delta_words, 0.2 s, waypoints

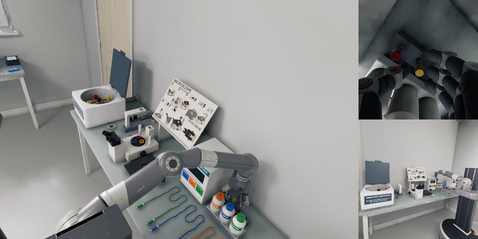R 419 980 727, 2 100 -1, 96 -2 -28, 28, tips 0 -27 176, 30 23 177, 0 24 178, -30 24 178. Base. Camera 1844, 7 56 83, 99 -12 0

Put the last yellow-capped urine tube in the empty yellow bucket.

R up 1 ccw 1 close 13t500506500i500493500m500492500r500492500 B500500500
